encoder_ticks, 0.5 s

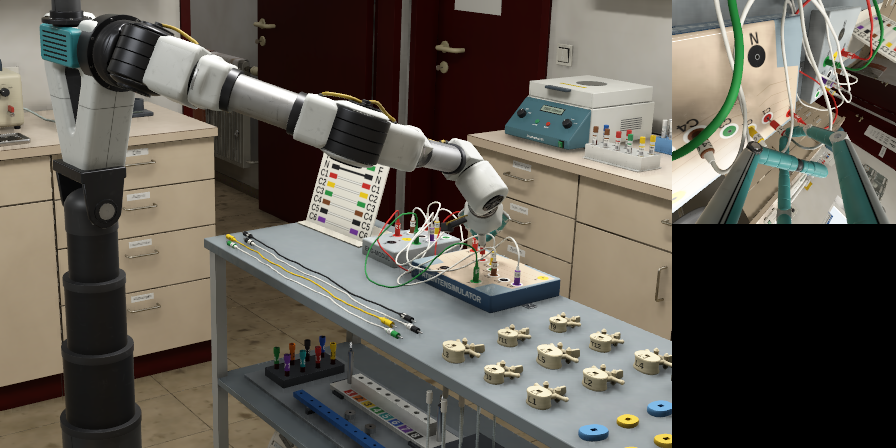R joints 64 54 -81 71 121 -29 -52, 764 -324 89, 60 53 -60, 45 39 80, 33, tips 0 53 154, 8 5 198, -6 4 198. Torso joints 490. Base. Camera -838 -1829 763, 60 75 -28, 79 -62 2
2781,2661,1123,2856,3423,1714,1455,33,0,53,154,8,5,198,-6,4,198,490,0,0,2048

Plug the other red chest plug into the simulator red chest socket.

2770,2652,1132,2842,3428,1713,1440,20,0,53,154,-1,4,196,3,3,195,490,0,0,2048
